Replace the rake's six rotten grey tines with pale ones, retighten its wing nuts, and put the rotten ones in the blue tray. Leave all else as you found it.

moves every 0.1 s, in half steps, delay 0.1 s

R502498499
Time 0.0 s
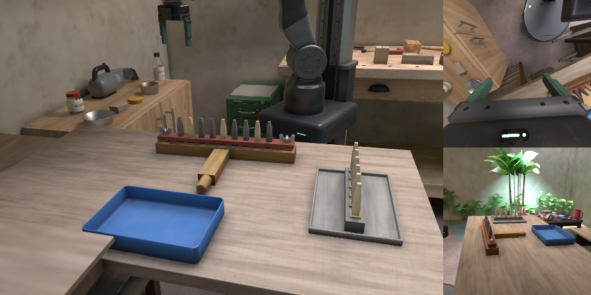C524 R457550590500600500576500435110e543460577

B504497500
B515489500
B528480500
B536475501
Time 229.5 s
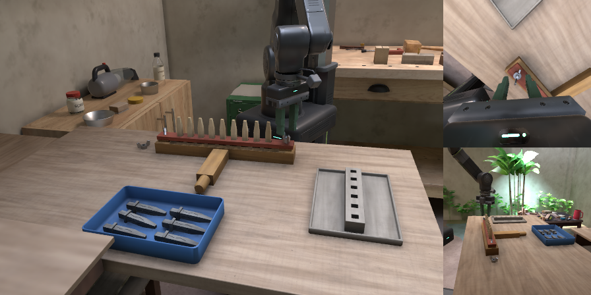C524 R539592485500600500437500423036e550462542

R498500499500386500500
R498500501500386500500
R499500502500386500500
R499500502500384500500
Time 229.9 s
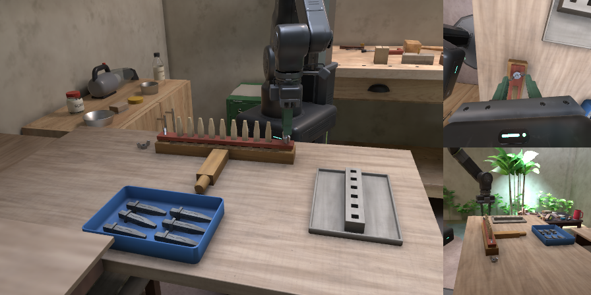C524 R539592485500600500517500401036e550462542

R499500502500384500500
R499498502500386500500
R500498500500386500500
R500500500500386500500
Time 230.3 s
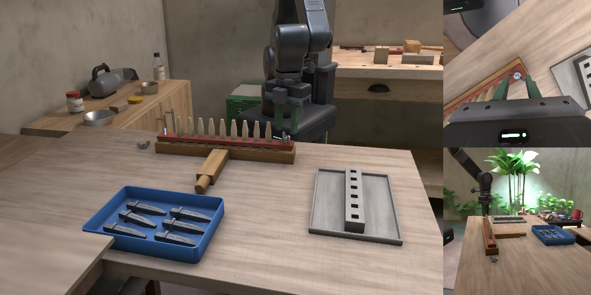C524 R539592485500600500586500448036e550462542

R499500502502386501500
R499498502502384501500
R499498502500384500500
R499500502500386500500
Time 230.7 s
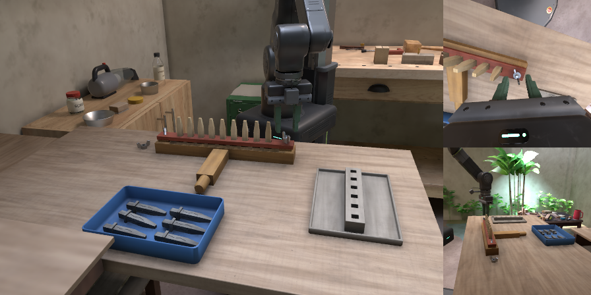C524 R539592484500600500595500531036e550462542

R499500502500386500500
R500500500500386500500
R498500501500386500500
R498500501500384500500
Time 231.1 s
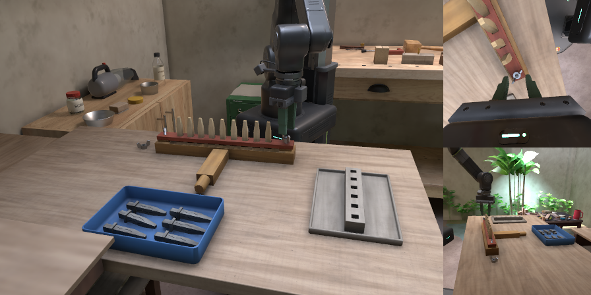C524 R539593484500600500539500592036e550462541

R499498502500384500500
R499498502500386500500
R499498502500386500500
R499502502500386500500
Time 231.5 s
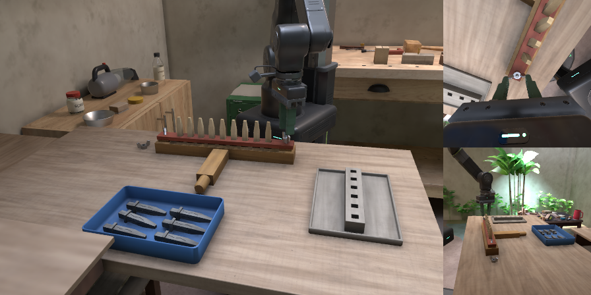C524 R539592485500600500456499590036e550462542

R500508500500386500500
R500516500500390500500
R499528502500414500500
R499534502500444500500
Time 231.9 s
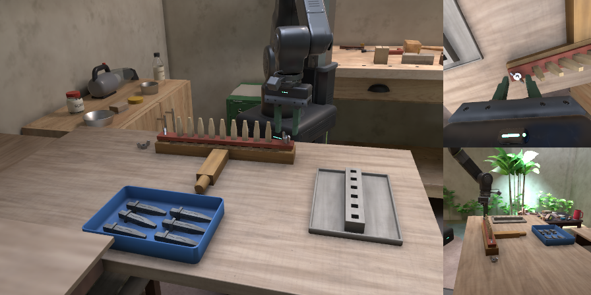C524 R539595484499600500404499529036e551463538

R498524501500474500500
hold
hold
R499498502498500499500
